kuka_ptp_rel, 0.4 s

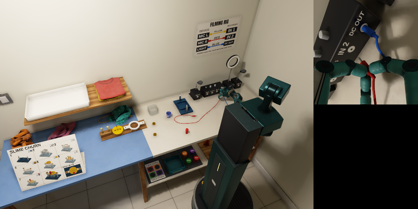R joints -64 41 63 -127 34 -52, 297 673 848, -2 68 -73, 2 -73 -68, 8, tips 0 -7 134, 13 8 136, -13 7 136. Torso joints 536. Base. Camera -824 -594 2196, 26 69 -68, 93 -37 -2

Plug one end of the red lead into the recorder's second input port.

PTP_REL {A1 -0.23, A2 2.54, A3 -2.85, A4 -4.52, A5 2.97, A6 3.78}
GRIP(0.0)
